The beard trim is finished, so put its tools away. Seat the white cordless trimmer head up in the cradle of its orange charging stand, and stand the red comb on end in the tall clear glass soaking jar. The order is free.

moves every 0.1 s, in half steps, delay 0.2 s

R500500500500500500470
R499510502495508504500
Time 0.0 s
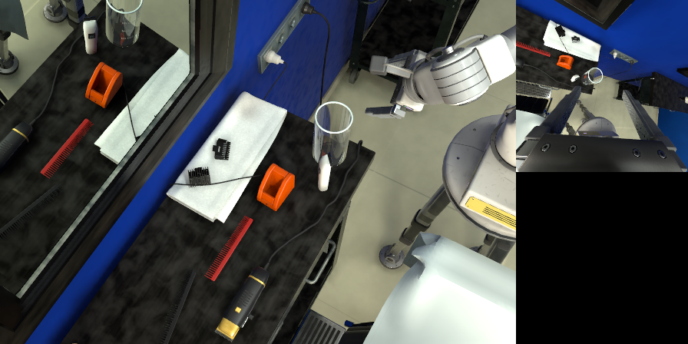C562 R550714407473581552538459583080e639669419

R495524504489520512500
R491536506484530515500
R489540504481532518500
R489542504480532517500
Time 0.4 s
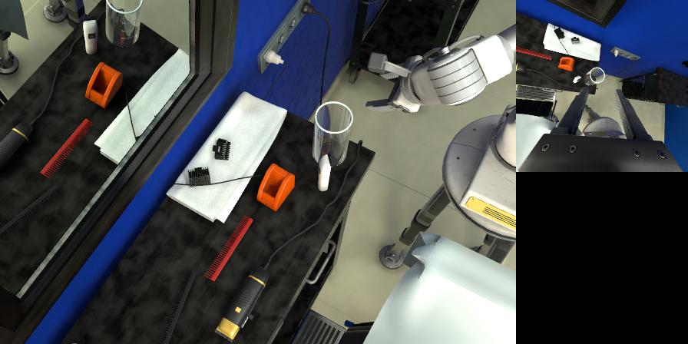C562 R549717408473582550547465581050e639669419

R491542506481534516500
R491542506481534516500
R488544506481534516500
R490544507481534516500
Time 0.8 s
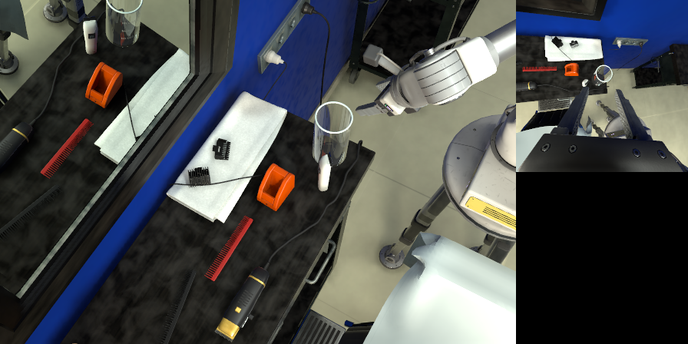C562 R547727409475586545570484570050e639669419

R490544507482534514500
R490544507483534512500
R490544507482536511500
R488544506482534511500
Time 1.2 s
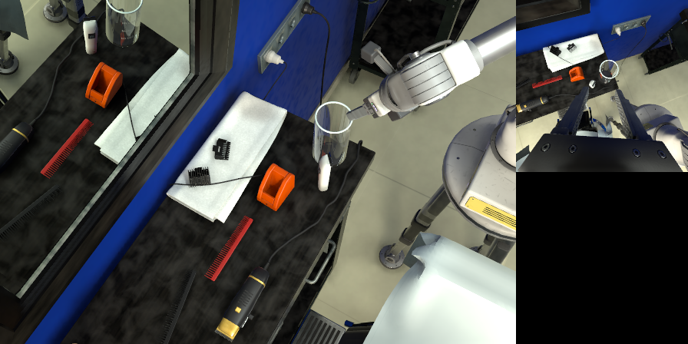C562 R545736410477589539586500552050e638669419

R488546506483534512500
R490546507483536512500
R489544504482536511500
R488544506483536510500
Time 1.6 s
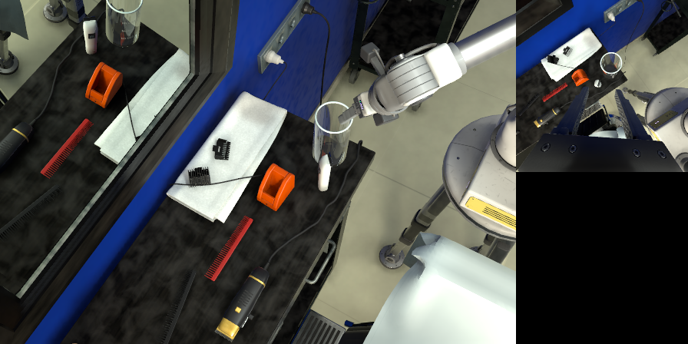C562 R543744411478591534594510532050e636670418

R488544506483536510500
R491544506483536510500
R491542508484538508500
R490542507484536508500
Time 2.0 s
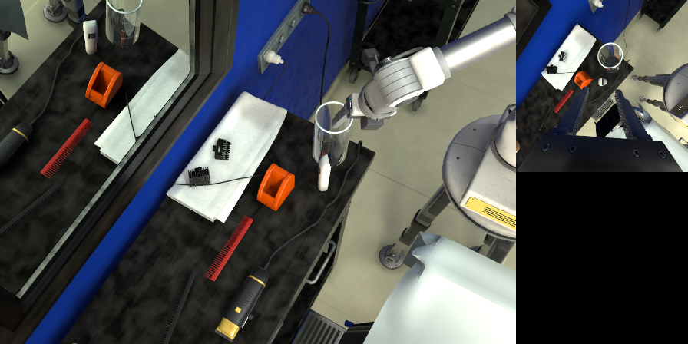C562 R540754413480594528598520501050e632670416

R489544504484538508500
R491540506484538508500
R489540504484538505500
R489540504484536505500
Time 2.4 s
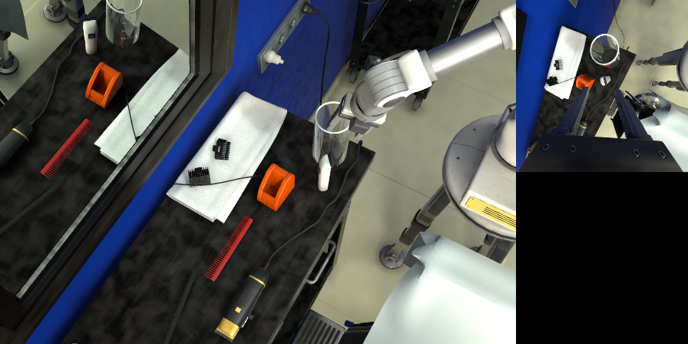C562 R538761414481596523594524477050e629671415

R492538504485536504500
R492534504485538504500e479506484
R492534504485538504500
R493534502485538504500
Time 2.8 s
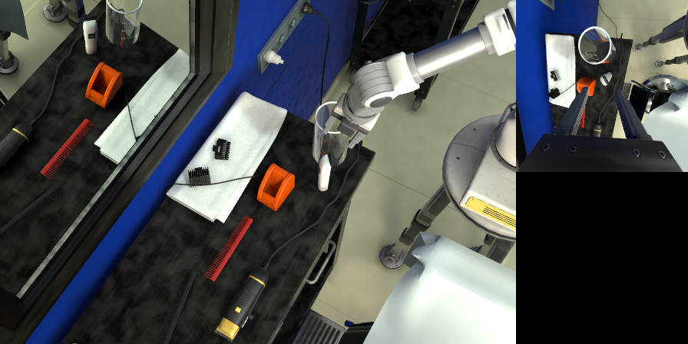C562 R536770415484597516582522448050e624672412

R492532504485538504500
R495528504486540502500
R495528504486540502500
R496526502487538500500
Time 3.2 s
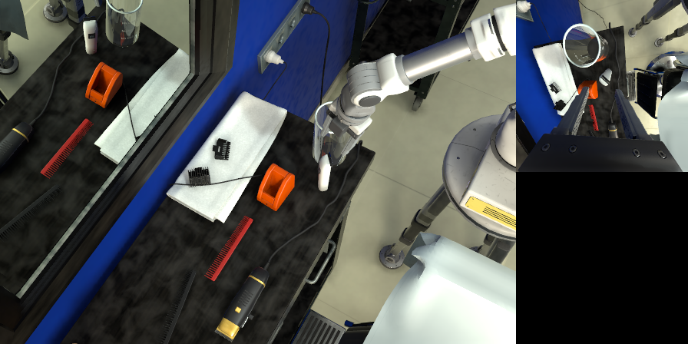C562 R535776415486598510564517425050e619674410

R494524501486538499500
R496520499486538499500
R497518500486540499500
R498516499487540498500
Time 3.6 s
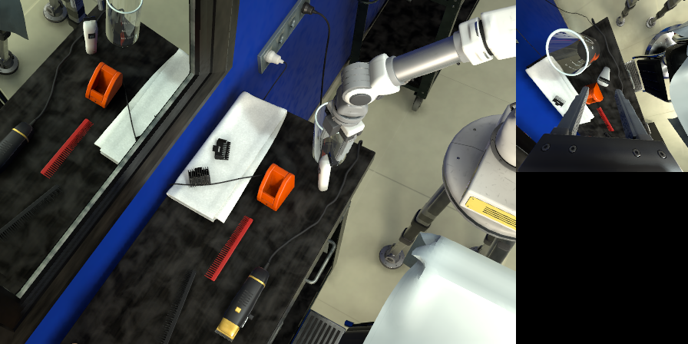C562 R534781416488599504542509410050e615675409

R498516499487538498500
R498510499491528498500
R500504500496514499500
hold
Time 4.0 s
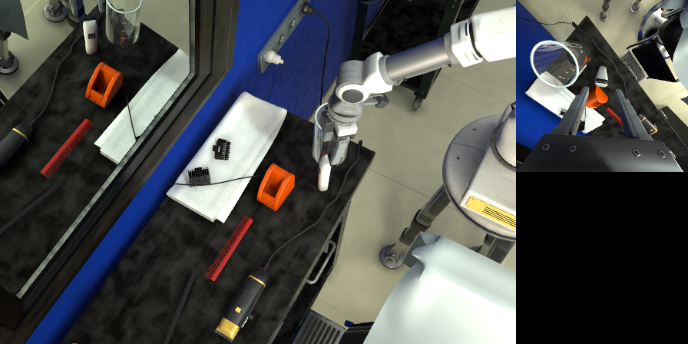C562 R533784416490599499518500402050e613676408

hold
R499508502500500500500
R496542502e476514485
R492580501
R491596498500498500500
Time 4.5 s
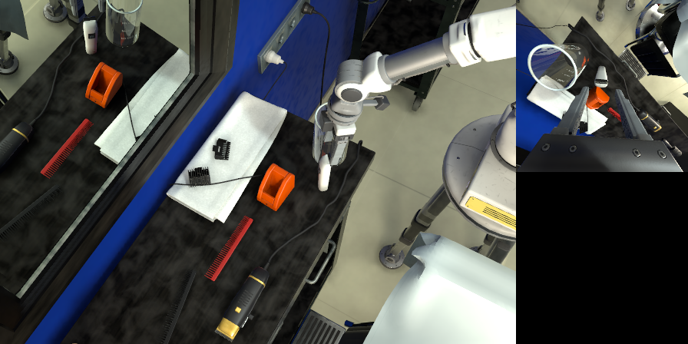C562 R533785415490599498516500401050e612677408

R490590500
R493574500
R494556498
R497528498
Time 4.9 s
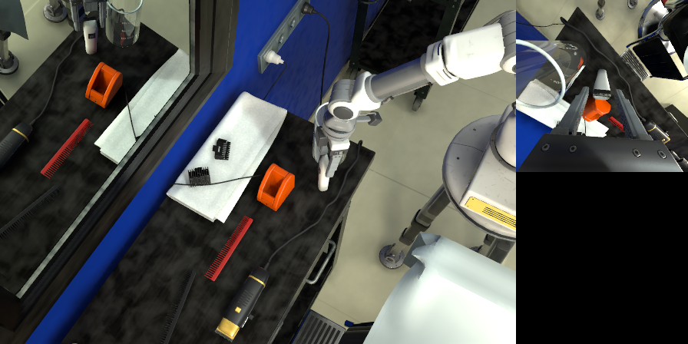C562 R532801416490599498517500401050e602683404

R500510500
R500500500
hold
hold
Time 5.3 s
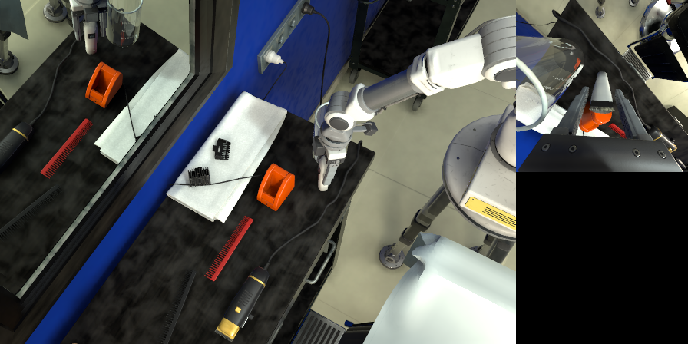C562 R531809415490599498517500401050e597686404

hold
R500500500500500500492
hold
hold
R500500500500500500492
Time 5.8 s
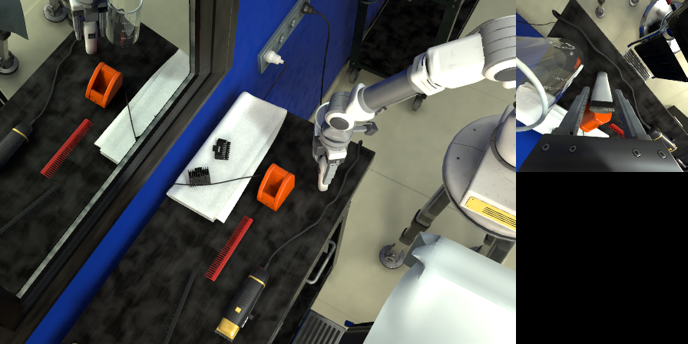C562 R531809415490599498517500401042e597686404

hold
R500500500500500500492
hold
R500500500500500500492
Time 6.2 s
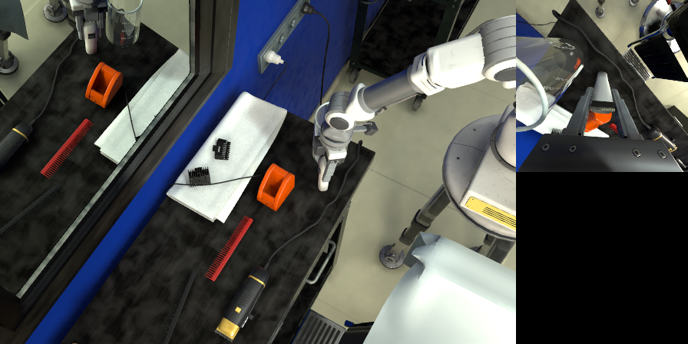C562 R531809415490599498517500401034e597686404

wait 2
R498476493499496502500
R494450485498490503500
R484430475494480505500
R474426471492472507500
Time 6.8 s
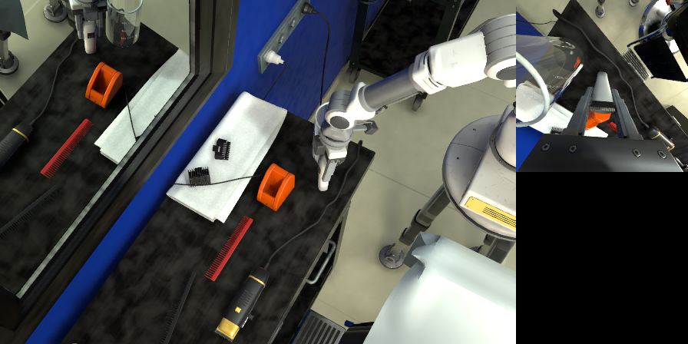C562 R531806414489599497518499402034e598685404

R464426475491466508500
R456428482490464510500e510490520
R451440496489464512500
R446448505490464513500
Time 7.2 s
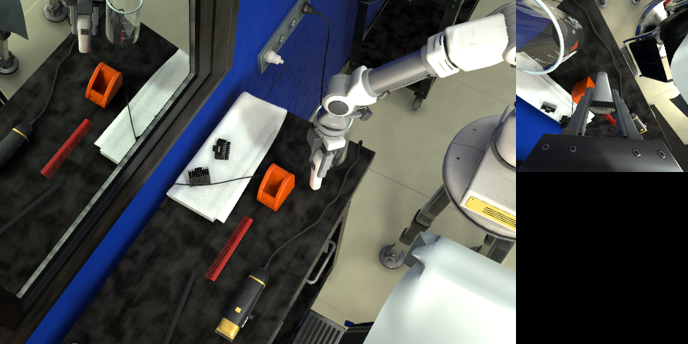C562 R524790409485598488541495409034e604680409

R446460515492464514500
R450472520492466514500
R455488524492466514500
R460500527494464515500
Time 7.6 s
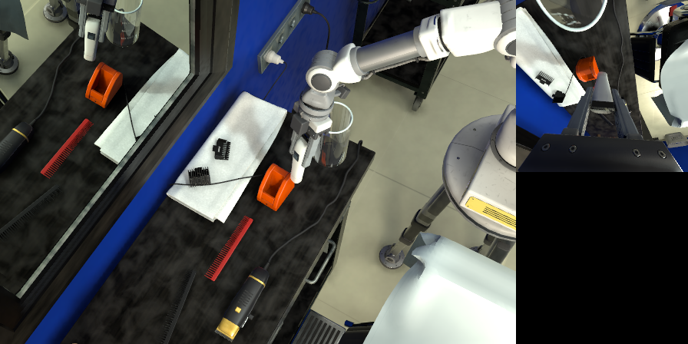C562 R514782410481596479560495420034e602681413

R468520529494464515500
R480532527494468515500
R488526519497480510500
hold
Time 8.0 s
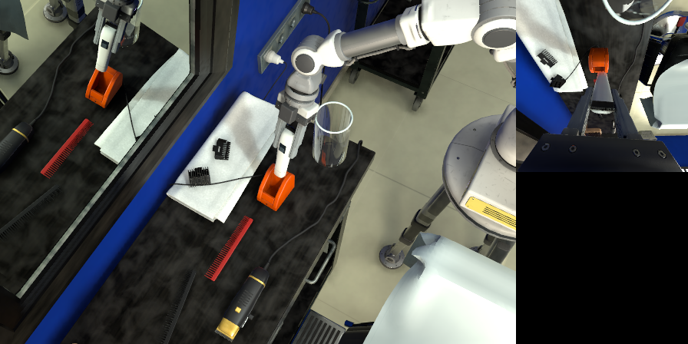C562 R507783416478593470578498437034e596684420

hold
hold
hold
R498522493
R494546488
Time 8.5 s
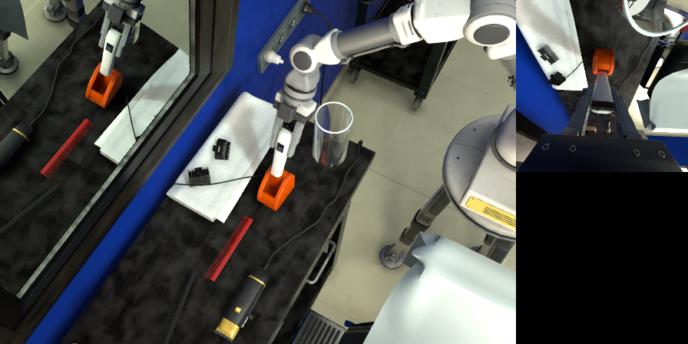C562 R506786417477592468582500442034e594685423

R491560486
R490558487e471524496
R493550490e474522495
R494538491e480518497
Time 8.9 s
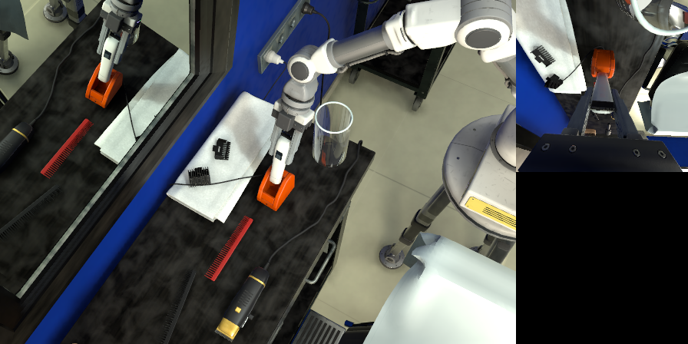C562 R505795415477592467582500442034e588689423

R496520495e490508500
Re496504499
hold
hold
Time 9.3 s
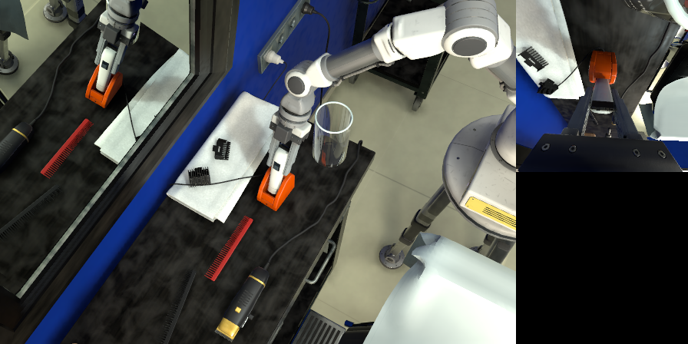C562 R504801414477592468582500442034e586692422

R500500500
R498506499
R500510497
R498512499
R498512499
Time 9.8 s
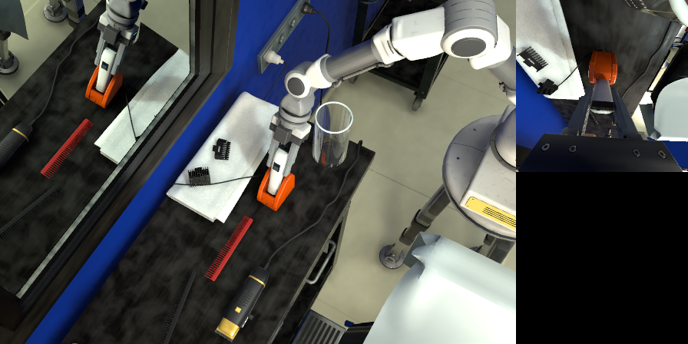C562 R504802413477592468582500442034e585692422

R498512499
R500508497
R500500500
hold
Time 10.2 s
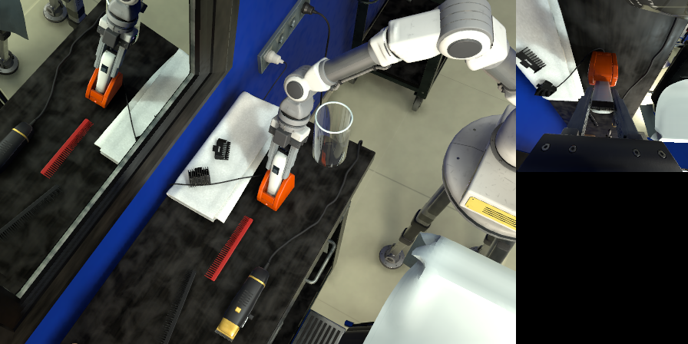C562 R503804413477592467582500442034e584693422

hold
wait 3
R500500500500500500516
hold
hold
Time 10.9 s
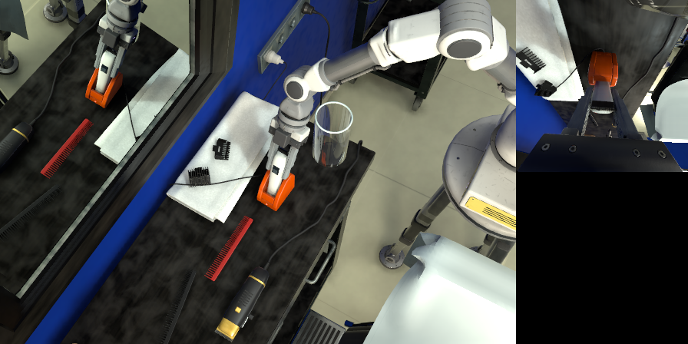C562 R503804413477592467582500442034e584693422

hold
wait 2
R507474508
R514448518500502500500
R518428523498508499500
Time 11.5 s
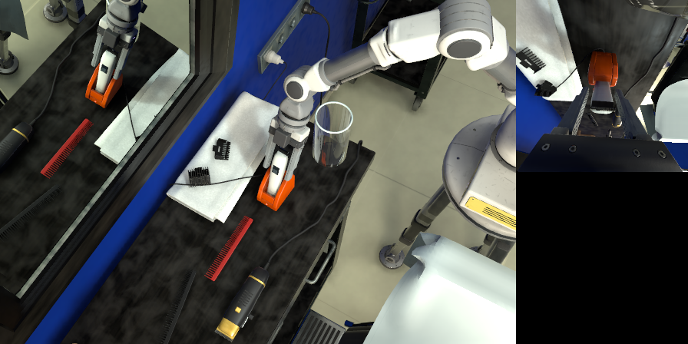C562 R503804413477592467582500442050e584693422

R516428522496514495500
R509438514493522490500
R504452505491532488500
R498462499491536486500
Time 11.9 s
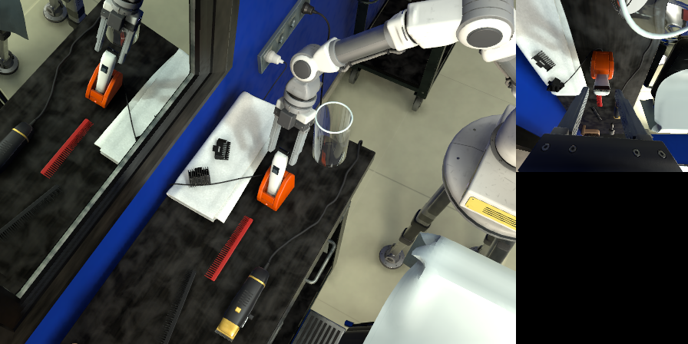C562 R506790417476592468578498437050e591687423

R498464496491538486500
R495468496491538486500
R494470495491538486500
R492474494491536486500
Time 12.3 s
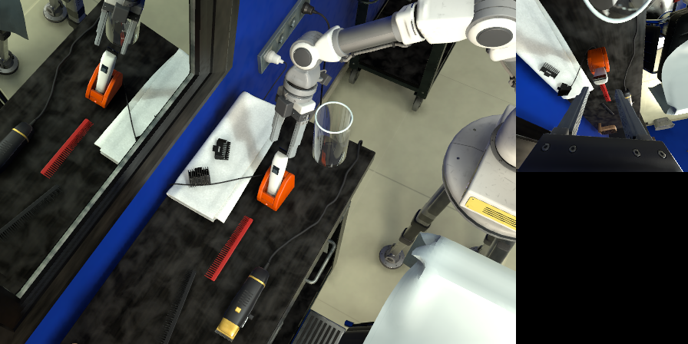C562 R506782417477592468556485418050e595685421

R492476491490536487500
R491480488490538487500
R490480490491538486500e497502480
R488484489491538486500
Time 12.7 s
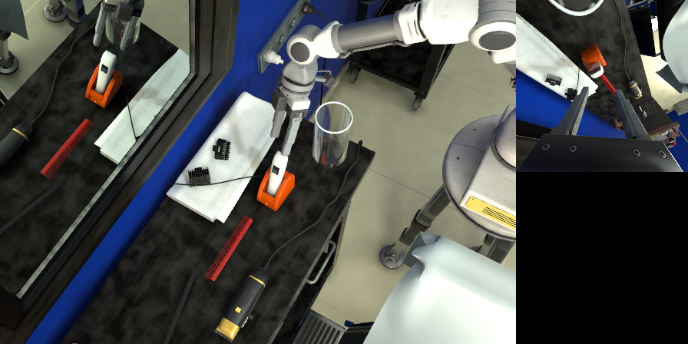C562 R505777416477592467531475408050e595684419

R487486488491536486500
R488490486491536486500
R486492485491538486500
R486496485492538487500
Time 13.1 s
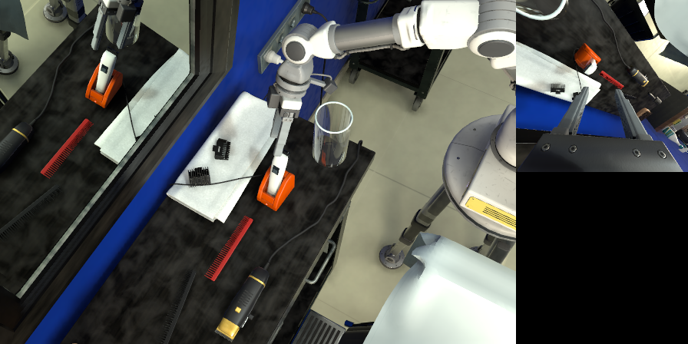C562 R503774414478592467507468406050e594685416

R486498485491538488500
R485500484490538487500
R485502484491538486500
R483504482491536486500
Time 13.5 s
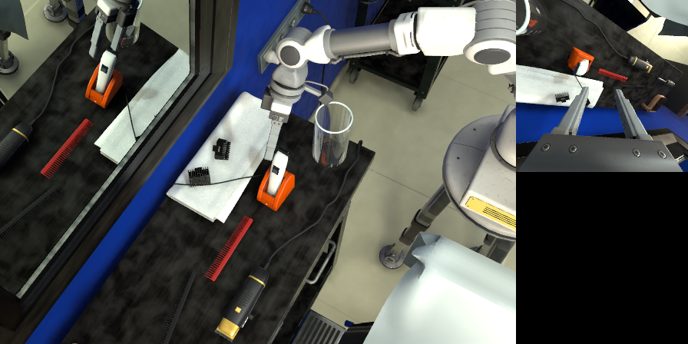C562 R500773410478592467479463409050e593686413

R484508481492536487500
R485510484492538487500
R483512482492538487500
R483514482490536487500
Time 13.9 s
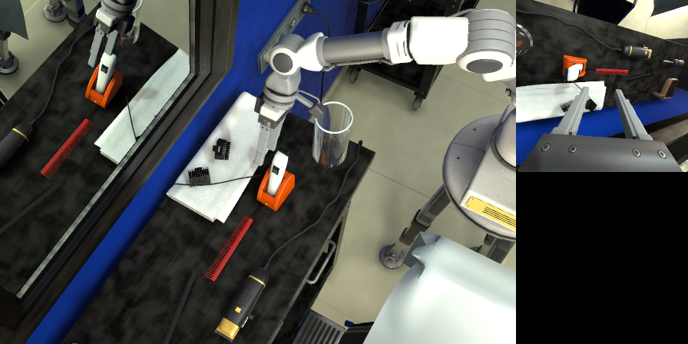C562 R497774407479592468453461421050e590689411

R483518482490538487500
R485520484492538487500e484520478
R486522482492536487500
R485524484492536487500
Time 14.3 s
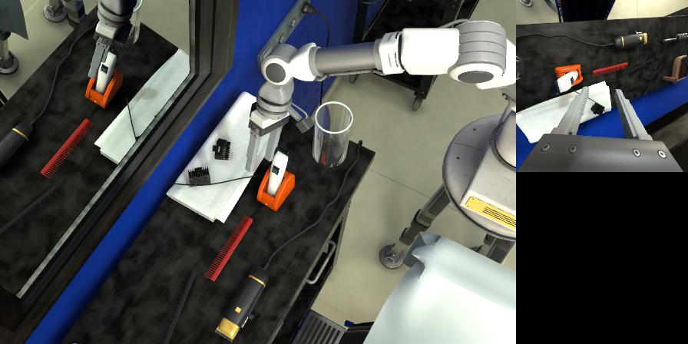C562 R493777403479592467430462439050e587692408

R485526484490538487500
R485530484491538488500
R486532485492538487500
R488534486492538487500
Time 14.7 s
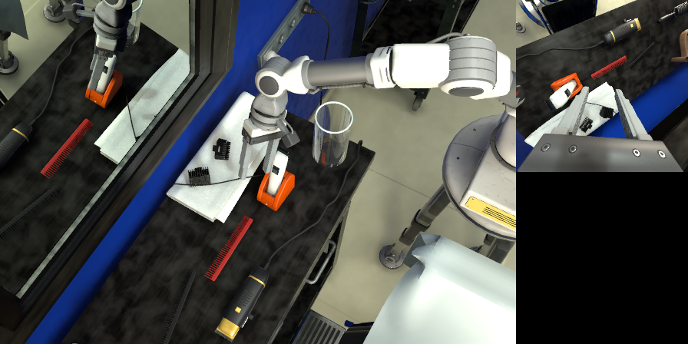C562 R490782400479592467414467461050e583696404

R488536486491538486500
R488540486491538486500
R487542488492536487500
R490544487491536488500
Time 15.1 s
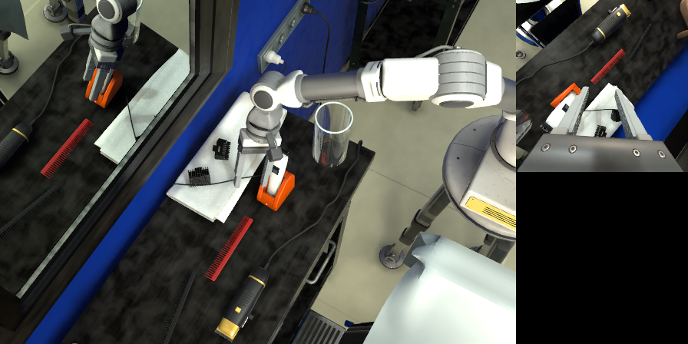C562 R488789397480592468404475487050e580701401

R490544490491538488500
R493548492492538487500e483530482
R493550492492538487500e483532482
R495554494492538487500e482532487
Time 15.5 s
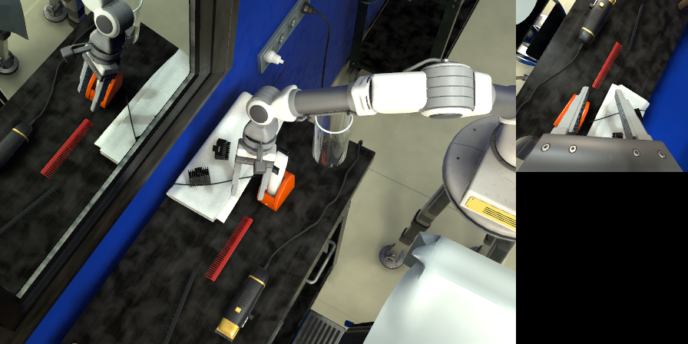C562 R486798395480592468402484514050e576706399

R495554494492538487500e481532488
R496556495492538487500
R498554496491534488500
R500538500493522492500
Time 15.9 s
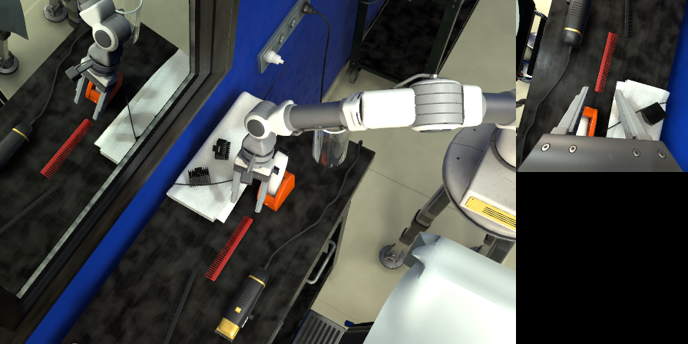C562 R485809393480593468409494540050e573713396

hold
R500500500500502500500
hold
hold
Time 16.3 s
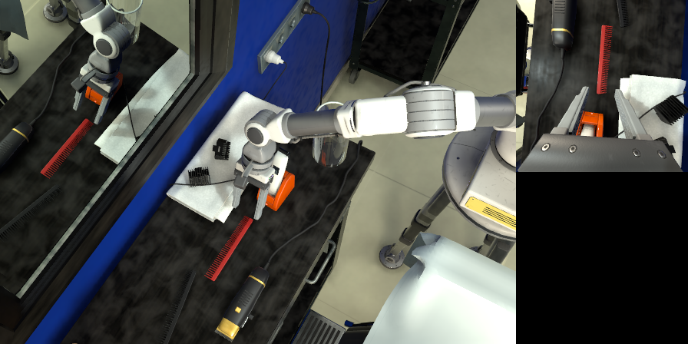C562 R484815393480592467415500552050e571717396

R498528496
R495554494
R493562492
R495548494
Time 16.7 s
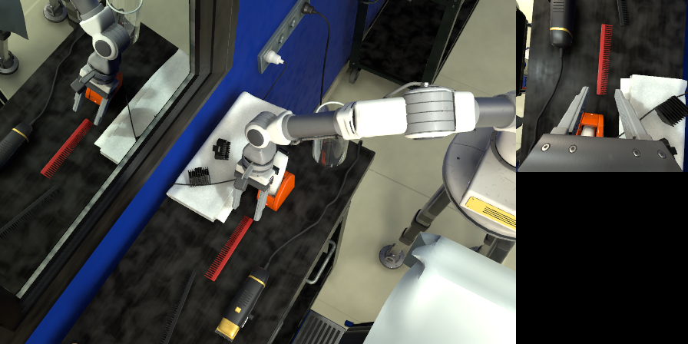C562 R484818393480593468415500552050e570718395

R498536496
R498526499500500500500
R498514499
hold
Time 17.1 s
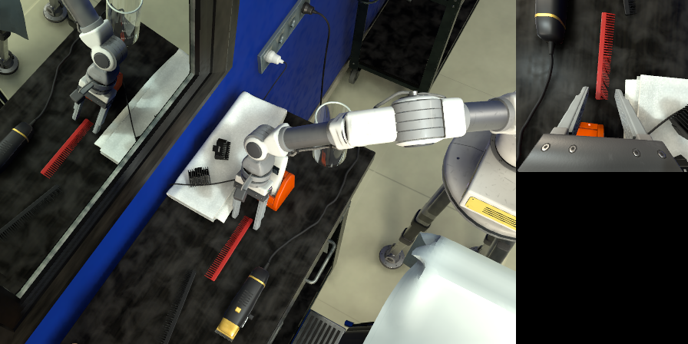C562 R483828392480593468415500552050e567724396

R500500500
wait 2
R500500500500500500492
hold
R500500500500500500492
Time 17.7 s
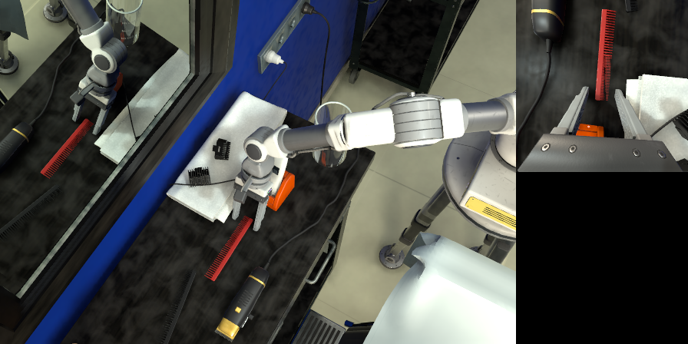C562 R483829392480593468415500552050e566725396

R500500500500500500492
R500500500500500500492
R500500500500500500492
R500500500500500500492
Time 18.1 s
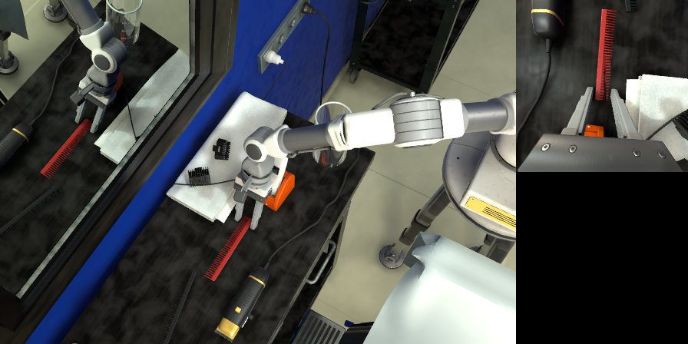C562 R483829392480593468415500552030e566725396

R500500500500500500492
hold
R500500500500500500492
hold
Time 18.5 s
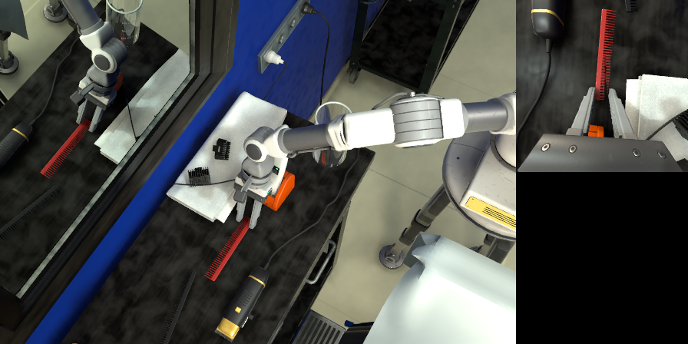C562 R483829392480593468415500552026e566725396

hold
R504474495504498501500
R512446491510498500500e527466470
R530420483520494500500e548448446
R549412482531492498500
R561404488538490499500
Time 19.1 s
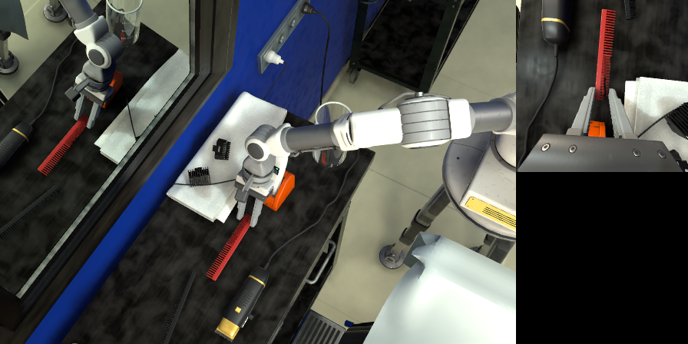C562 R486820390481594473413496550026e571719390

R565400504540490497500
R567400518538490496500
R567402528536490495500
R567402538536490495500
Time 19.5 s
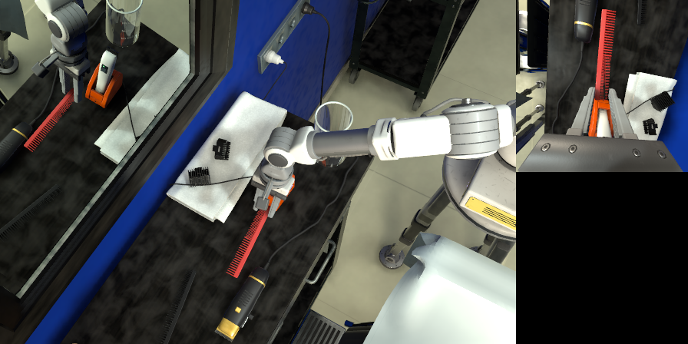C562 R498800390482598497410485541026e588706378

R565404544536492492500e569464472
R564406551534492491500e565468476
R564406555534492491500
R563406562534490491500
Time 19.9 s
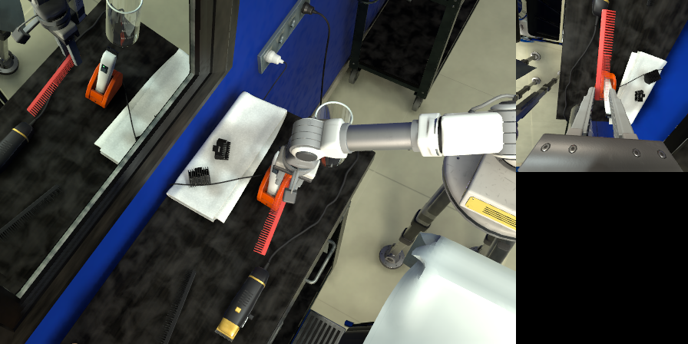C562 R510783397485597516408480533026e599699374

R562410567534492491500
R562412571536492489500
R561414576537492488500
R557418580538492486500
